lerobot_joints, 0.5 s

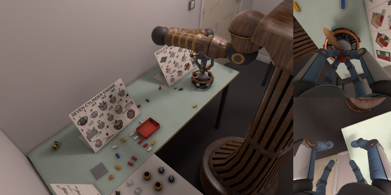R joints 77 67 -105 120 62 -90 6, 529 -360 928, 0 0 -100, 77 64 0, 83, tips 0 -51 178, 52 0 179, 0 51 178, -52 0 179. L joints 24 86 -112 113 77 -71 -55, 536 -8 956, 0 0 -100, 84 54 0, 22, tips 0 20 179, 21 -1 179, -1 -21 179, -21 0 178. Torso joints 445. Base. Camera -409 981 1965, 64 -32 -70, -52 -85 -9
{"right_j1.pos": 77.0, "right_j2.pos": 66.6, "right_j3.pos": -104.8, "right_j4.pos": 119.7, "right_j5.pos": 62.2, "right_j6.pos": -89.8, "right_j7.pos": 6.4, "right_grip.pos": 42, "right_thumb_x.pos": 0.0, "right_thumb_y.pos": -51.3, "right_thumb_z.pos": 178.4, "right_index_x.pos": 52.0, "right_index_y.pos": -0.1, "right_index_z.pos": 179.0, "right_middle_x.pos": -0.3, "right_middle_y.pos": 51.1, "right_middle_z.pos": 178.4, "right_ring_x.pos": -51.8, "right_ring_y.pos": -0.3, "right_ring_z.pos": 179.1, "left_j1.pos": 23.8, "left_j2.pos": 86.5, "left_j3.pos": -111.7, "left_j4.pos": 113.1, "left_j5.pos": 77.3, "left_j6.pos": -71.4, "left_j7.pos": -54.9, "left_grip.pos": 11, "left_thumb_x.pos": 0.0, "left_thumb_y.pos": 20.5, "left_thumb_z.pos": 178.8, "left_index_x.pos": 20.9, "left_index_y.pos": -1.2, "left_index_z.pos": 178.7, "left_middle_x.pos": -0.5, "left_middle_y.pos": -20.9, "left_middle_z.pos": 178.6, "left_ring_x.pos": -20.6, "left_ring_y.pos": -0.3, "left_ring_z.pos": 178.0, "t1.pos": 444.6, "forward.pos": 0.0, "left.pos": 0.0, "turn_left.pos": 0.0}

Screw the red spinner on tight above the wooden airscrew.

{"right_j1.pos": 77.0, "right_j2.pos": 66.3, "right_j3.pos": -105.4, "right_j4.pos": 119.3, "right_j5.pos": 61.6, "right_j6.pos": -89.3, "right_j7.pos": 6.2, "right_grip.pos": 42, "right_thumb_x.pos": 0.0, "right_thumb_y.pos": -50.8, "right_thumb_z.pos": 178.3, "right_index_x.pos": 51.9, "right_index_y.pos": -0.1, "right_index_z.pos": 179.1, "right_middle_x.pos": -0.3, "right_middle_y.pos": 50.4, "right_middle_z.pos": 178.3, "right_ring_x.pos": -51.7, "right_ring_y.pos": -0.3, "right_ring_z.pos": 179.2, "left_j1.pos": 22.1, "left_j2.pos": 89.7, "left_j3.pos": -115.1, "left_j4.pos": 113.0, "left_j5.pos": 78.7, "left_j6.pos": -67.1, "left_j7.pos": -109.0, "left_grip.pos": 4, "left_thumb_x.pos": 0.0, "left_thumb_y.pos": 5.2, "left_thumb_z.pos": 170.0, "left_index_x.pos": -1.2, "left_index_y.pos": 4.6, "left_index_z.pos": 165.7, "left_middle_x.pos": 3.4, "left_middle_y.pos": 1.0, "left_middle_z.pos": 165.6, "left_ring_x.pos": -0.6, "left_ring_y.pos": -0.7, "left_ring_z.pos": 165.8, "t1.pos": 451.7, "forward.pos": 0.1, "left.pos": 0.0, "turn_left.pos": 0.0}
